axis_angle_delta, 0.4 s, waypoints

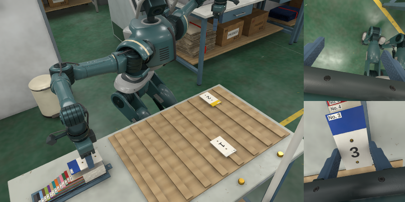R 131 -680 899, -1 -1 -100, -87 50 0, 55. L 273 359 1014, 1 1 -100, 1 -100 -1, 110. Base. Camera 609 -1002 1570, -40 66 -63, 88 48 -6

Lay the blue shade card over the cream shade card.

right position: 0.0 0.0 -0.5; gripper: 4.5
